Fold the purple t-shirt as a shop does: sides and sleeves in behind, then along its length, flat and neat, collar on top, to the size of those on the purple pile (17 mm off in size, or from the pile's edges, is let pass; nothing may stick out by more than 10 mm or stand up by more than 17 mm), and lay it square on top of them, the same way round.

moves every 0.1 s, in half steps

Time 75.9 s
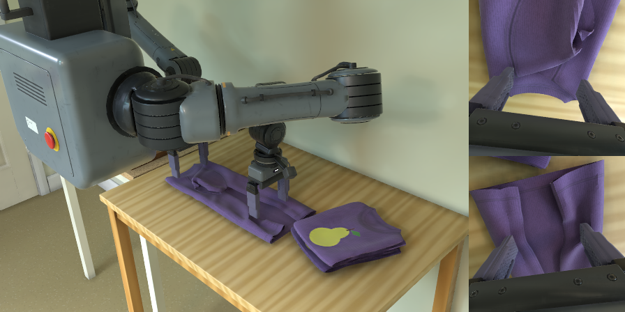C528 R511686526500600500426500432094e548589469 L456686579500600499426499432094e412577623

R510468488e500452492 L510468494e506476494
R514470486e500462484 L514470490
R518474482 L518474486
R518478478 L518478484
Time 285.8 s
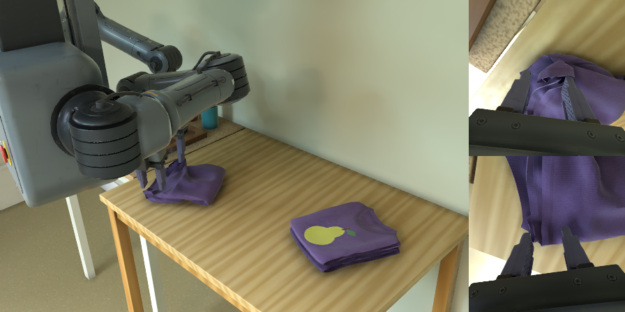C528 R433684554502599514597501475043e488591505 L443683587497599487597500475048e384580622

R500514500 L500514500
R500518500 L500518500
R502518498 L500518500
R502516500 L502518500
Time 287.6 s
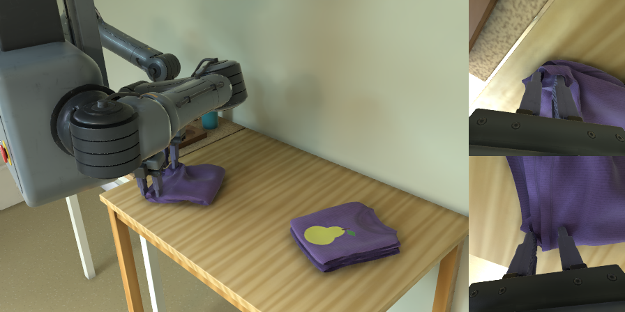C528 R431690554501599514597502475033e486595506 L440688588497599489597500475020e383584622

R494500503 L494500501
R496500501500500500490 L494500501500500500493
R494500501500500500490 L494500501500500500486
R494500501500500500490 L494500501
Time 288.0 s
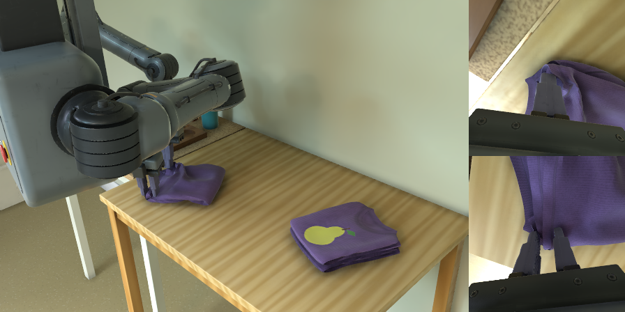C528 R430690555501599514597502475023e485595507 L439688588497599489597500475000e382584622

R494500503500500500490e498506500 L492500503
R494500503500500500491e496514501 L494500503
R496500501500500500493e498508500 L496500501
R500500500500500500493e500502500
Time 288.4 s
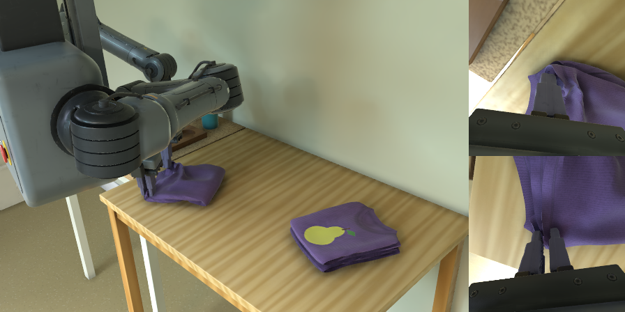C528 R429690555501599514597502474013e484597507 L438688589497599489597500475000e380584622

R500500500500500500493e500502500
hold
hold
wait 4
L500494500498500498510
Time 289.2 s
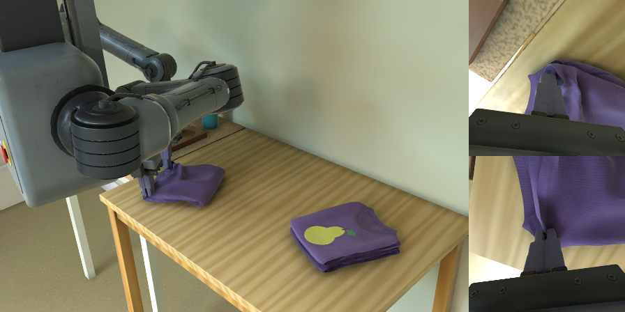C528 R429690555501599514597502474004e484597507 L438688589497599489597500475000e380584622

L500488500498500498522
R500500500 L500486502500500498500
L502488502500500498536
L502490502498500498500
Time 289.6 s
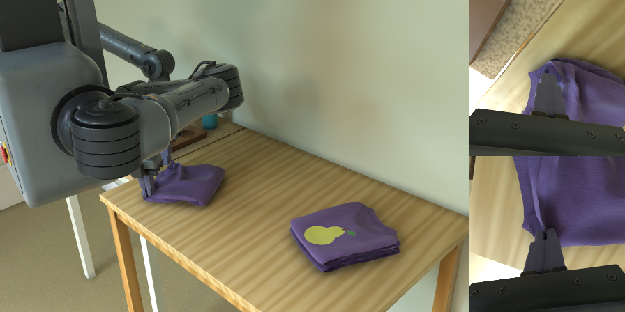C528 R429690555501599514597502474004e485597507 L438685589499599488597498475000e378583622

L502492502497500496540
L502496502499500496540
L504500501501502496527
L507502503501500494500
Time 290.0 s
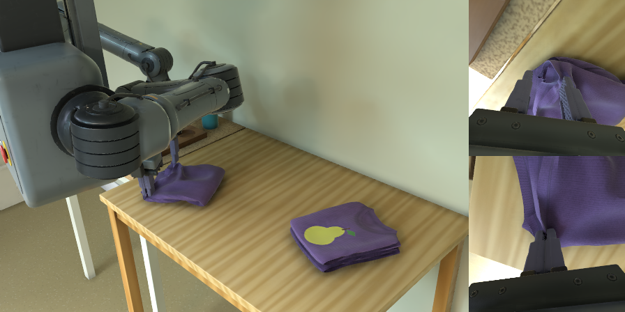C528 R429690555501599514597502474004e485597507 L439684589501599487597495474048e376583622

L507502503499500494500
L504504501499500494500
L502506502
L500508500500500498500
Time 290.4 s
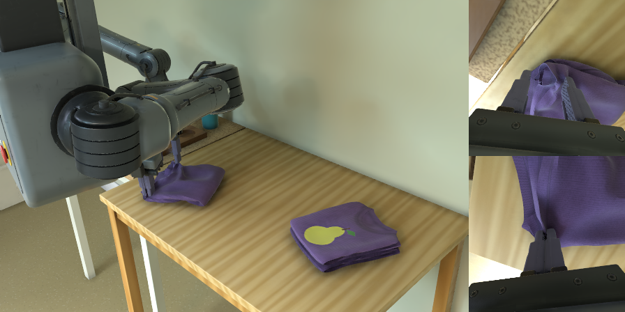C528 R429690555501599514597502474004e485597507 L440685590505599487596491475048e374584622

L500510500500500498500
L500512500
L500512500500500498500
L500514500
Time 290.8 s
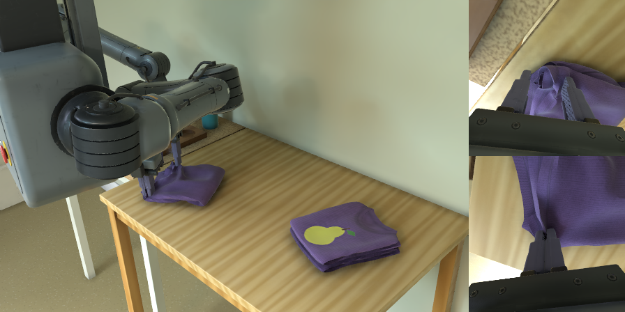C528 R429690555501599514597502474004e485597507 L440687590507599487596490475048e374585622

L500516500
L500514500
L500512500
hold
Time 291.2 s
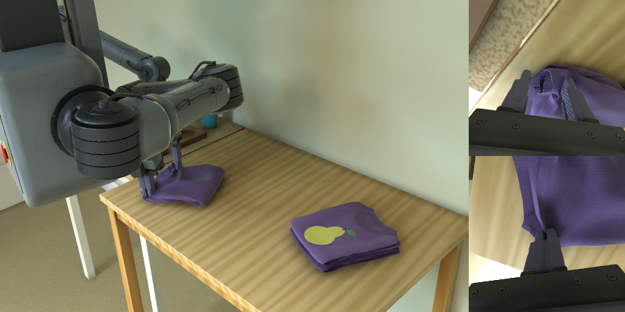C528 R429690555501599514597502474004e485597507 L440690590507599487596490475048e374587622

hold
L500500500
hold
L500500500500500498495
hold
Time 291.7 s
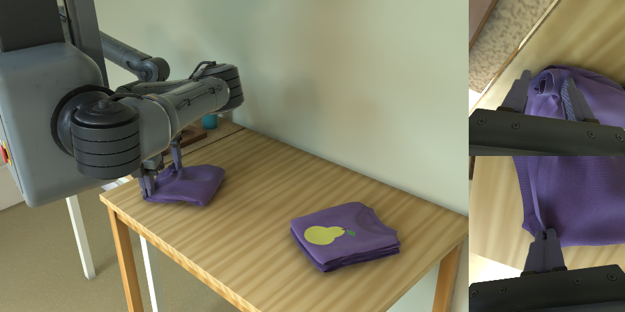C528 R429690555501599514597502474004e485597507 L440691590508599487596489475048e374587622

L498500500502498500500
L502500500502498500500
L504500497500500498495
L506500499499500496500
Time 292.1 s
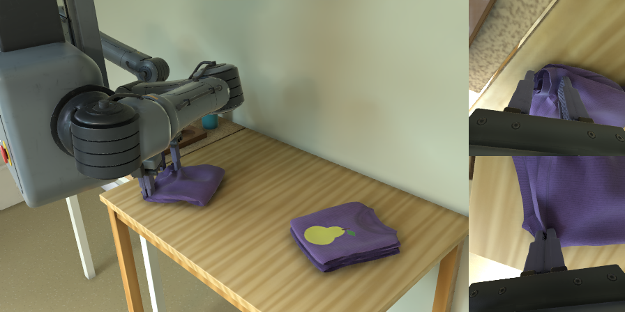C528 R429690555501599514597502474004e485597507 L440691590509599487596488475038e374587622

L506500499499500496495
L506500499
L506500499499500496495
L506500499499500494500
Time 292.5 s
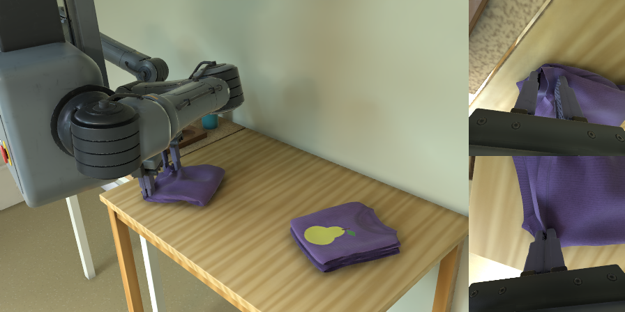C528 R429690555501599514597502474004e485597507 L442691589512598487596485475028e373587622

L504500499499500496495
L504500499497500494500
L506500497497500492495
L506500497499500492500
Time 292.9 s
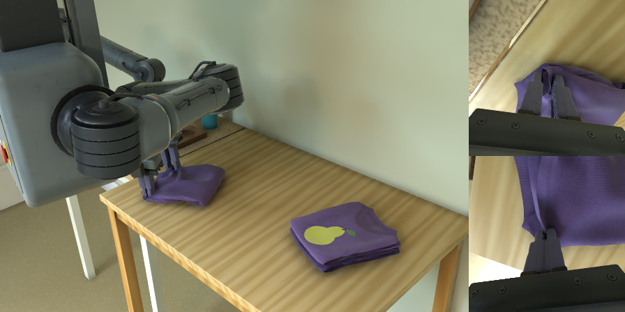C528 R429690555501599514597502474004e485597507 L443691589516598485595480476018e370588622

L506500499499500492495
L506500497e496498501
L504500497500500498496e504494501
L506498499
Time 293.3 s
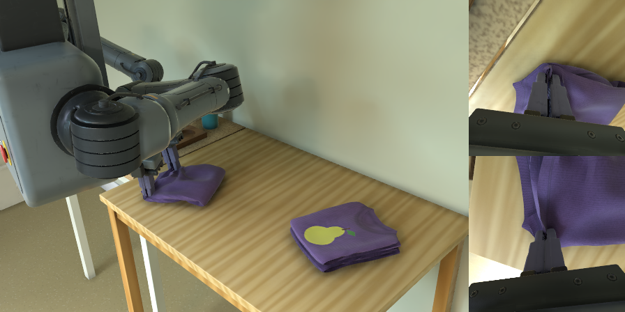C528 R429690555501599514597502474004e485597507 L444690589519597485594477476008e369588622

L506498499500500500497
hold
hold
hold
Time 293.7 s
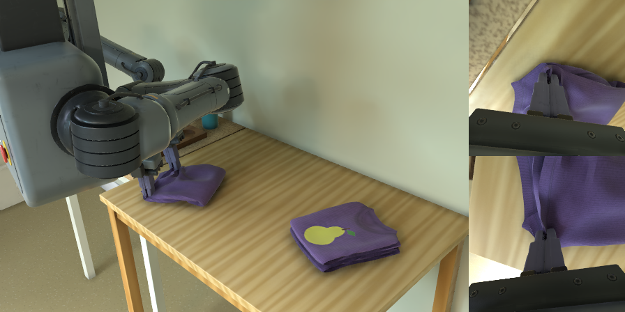C528 R429690555501599514597502474004e484597507 L444690589519597485594477476004e370588622

L500500500500500500497
hold
hold
R502494500500500500497 L502492500500500502505
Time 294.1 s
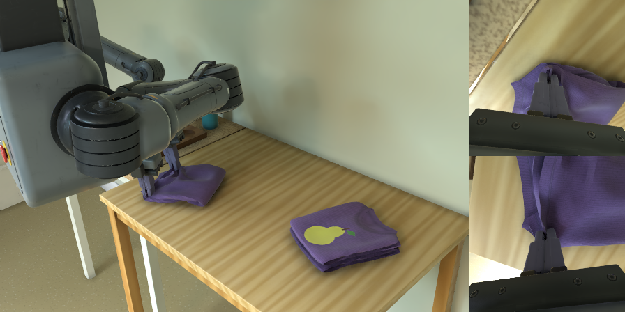C528 R429689555501599514597502474004e484597507 L444690589519597485594478476003e370587622

R506486499 L504484497
R510478498 L508476497501500504500
R510474496500500500505 L508472497501500508500
R512470498 L508468499501500508500
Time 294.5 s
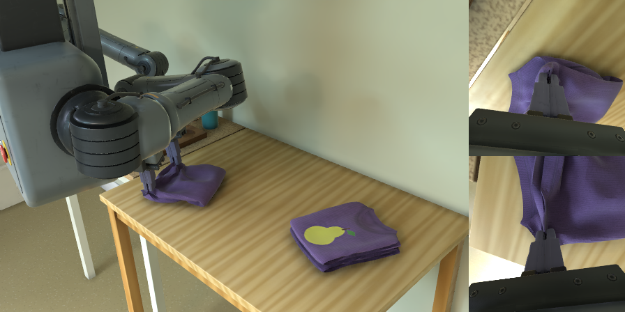C528 R430684555501599514597502475003e486594506 L446684588515598485595482475004e372585622

R514468498500500498500 L508466497501500508500
R511470496 L508466497501500508500
R510472496e506458499 L508470497501500508500
R510478498 L508476497501500508500
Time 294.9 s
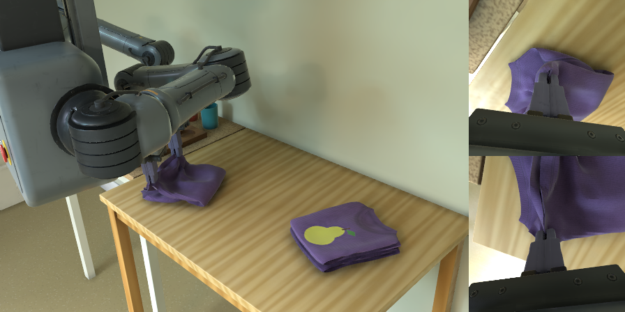C528 R433678554502599514597501475003e488588505 L447677587510599487596487475004e377582622

R508482499500498500500 L506480499
L502490500501500504500
hold
hold
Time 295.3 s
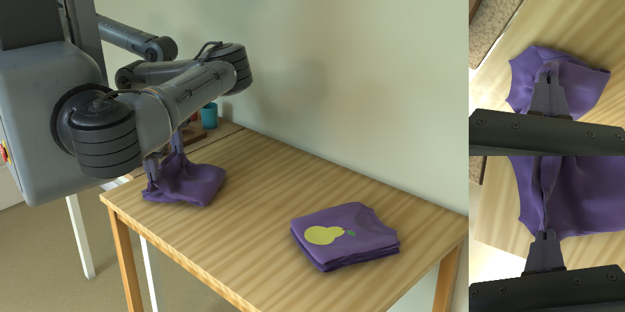C528 R434676554502599514597502475003e489586504 L448676587507599487596490475004e380580622

hold
hold
R506486499 L506488499
R514470498e509466492 L511476496
R520462497e512446488 L515470495
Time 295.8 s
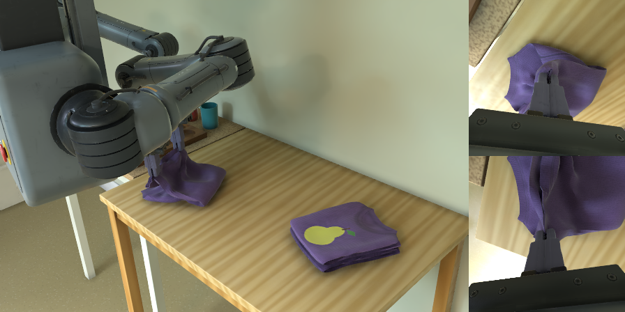C528 R436672553502599514597502475003e490583504 L449672587507599487596490475004e380579622

R523462494e517452483 L517470495
R525460492498500502500e519464481 L521468494
R529458493e522460476 L525466494500500502500
R535458492e520448472 L529466493
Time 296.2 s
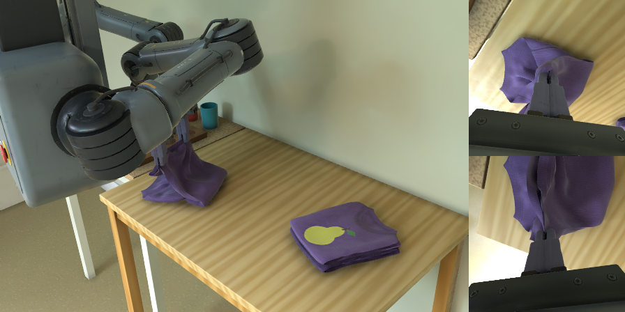C528 R442663552501599514597503475003e494573499 L454665585507599487596490475004e384576621

R539456491498502502500e525454467 L533468492500502502500
R543458489 L537468490
R547462488498500502500e528462461 L541470489e541474489
R550464485498500502500e525452455 L545472488
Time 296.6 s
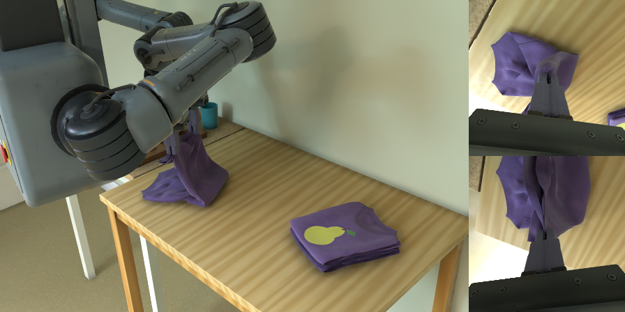C528 R451654549499599513597504475003e500564492 L463658583506599487596491474004e392571620

R558464484499500504500e530462450 L551470487502500502500
R564466483 L558472486
R570468482499500504500 L564474485
R572476480499500506500 L564482485500500502500
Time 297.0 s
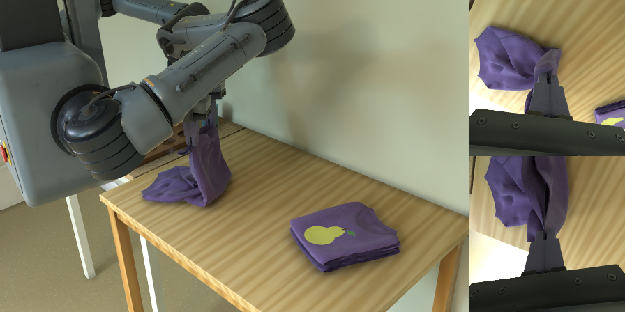C528 R466647545496599512596507475003e507557480 L476652580505599488596492474004e404566616

R574486479501500506500 L564488485
R576498479501500506500 L566496483
R576506479499500508500 L566504483502500500500
R574514479502500510500 L564512483
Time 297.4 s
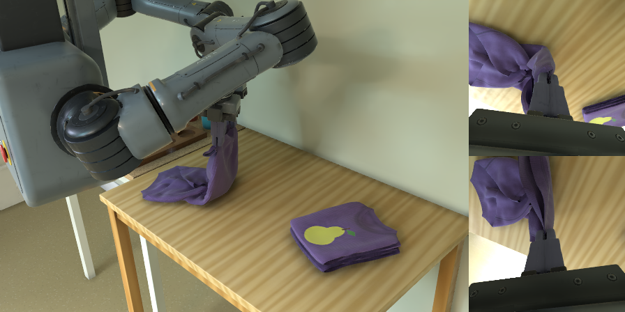C528 R482647541490599513596513475003e516559467 L490652576504599489596493474004e418565609

R574520479502500510500 L564514483502500500500
R572524482502500510500 L560518484502500502500
R568528482502500510500 L556520484
R560528484502500510500 L551522487502500500500
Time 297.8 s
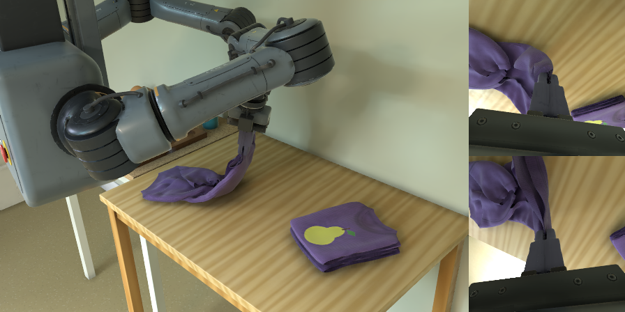C528 R498652537482597514595521475003e521564457 L503656573503599490596494474004e431568601

R552530485502500510500 L545526488
R547534488502500510500 L541528489502498500500
R543538489502500512500 L537532492
R539538489502500512500 L533532492502500502500e535516466
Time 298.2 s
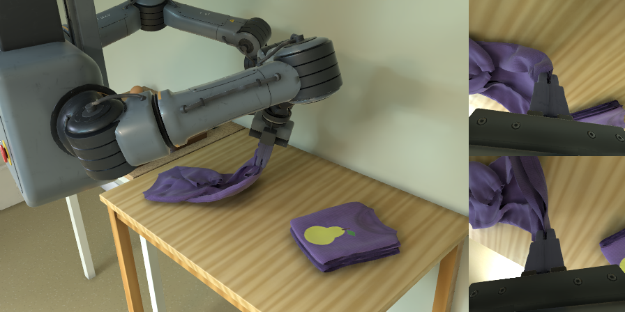C528 R508660534474595515593529476003e524570452 L512663571503600491597495475004e440572594

R535540492502500510500 L531534493e531512466
R531540493501500508500 L527534493502500500500e527520471
R527538493501500508500 L523532494e522522476
R523534494501500508500 L519530495502500500500
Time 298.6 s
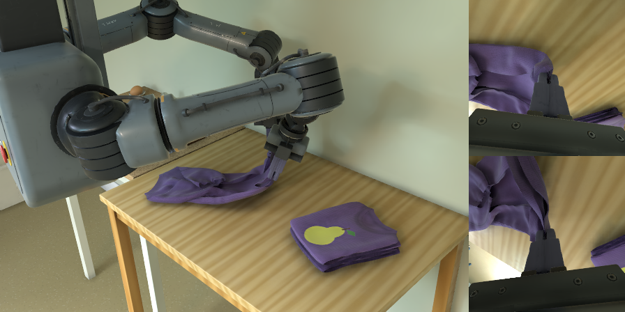C528 R514669532468593516590535476003e525576451 L518670569502600492597496475004e446576587

R519530495501500506500 L515526495
R512518498 L510516498
hold
hold
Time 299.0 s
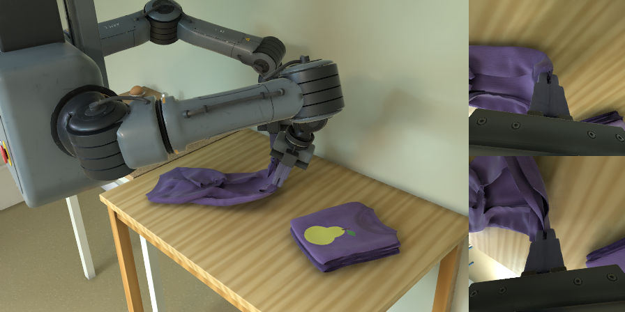C528 R516672532466593516590537476003e526579451 L519673569502600493597496475004e448578584

hold
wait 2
R504506499 L504506499
R508514497 L508514499500500502500
R510520496500500502500 L510520496
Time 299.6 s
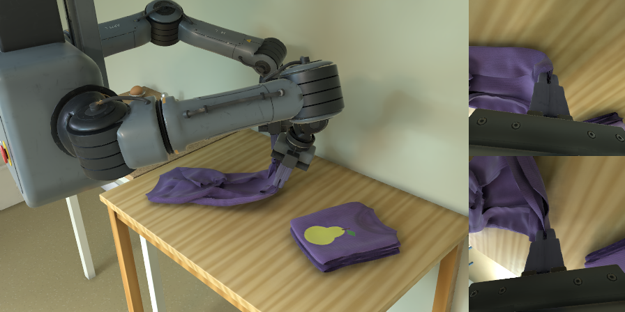C528 R517673532466593516590537476003e526580452 L520674569502600493597497475004e449580583

R512522498 L511522496
R512526498 L512526498500500502500
R513530496 L514528498
R515530493 L515528495
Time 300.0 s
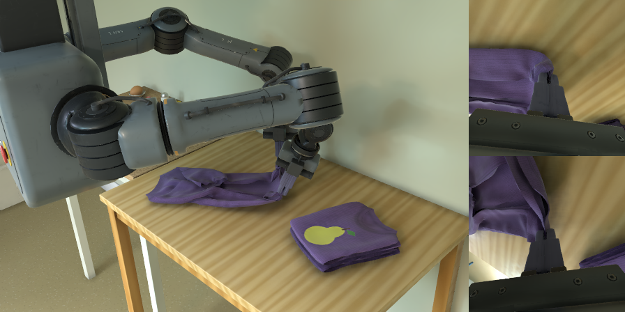C528 R520679531465592516589538476003e526583453 L523680568500600493597498475004e453584578

R513530496 L515528495500500502500
R513530496 L518528497
R515530495 L518528497500500502500
R513528496 L514526498
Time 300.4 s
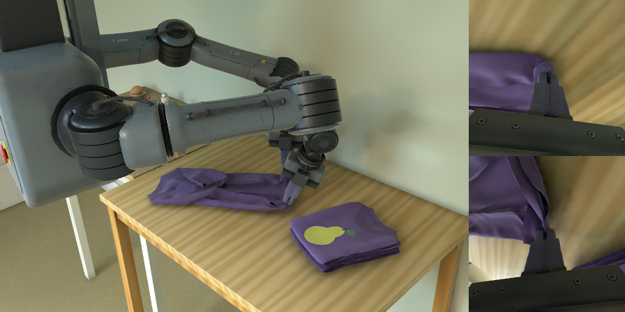C528 R523686530465592516589538477003e526587454 L527686567499600492597499475004e457590570

R511524496 L511524496
R510520498 L510520498502498502500
R508516497 L510516498
R504510497 L506508497500500500500
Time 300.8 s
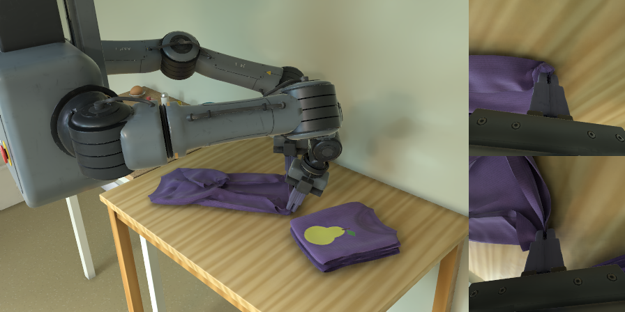C528 R525690529465592516589538477003e525589455 L529690567498600493597500475004e459596562

R502504500
hold
hold
R504500497500500498515 L504502497500500500514
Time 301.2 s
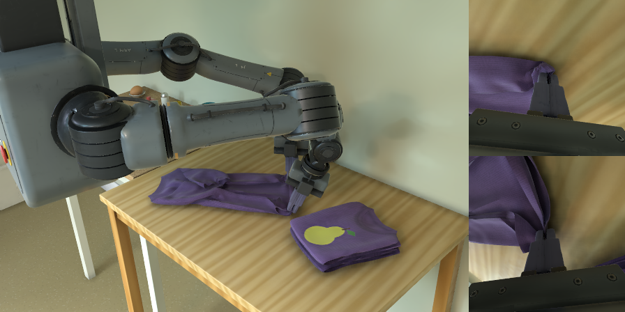C528 R525691529465592516589538476003e525590455 L529691566498600493597500475004e459596562

R506500497499498494523 L508502497500500498526
R508500497496498489500 L511504496499502496500
R508500499495500485500 L512504498499500494500
R508502499495500481500 L513504496497500492500
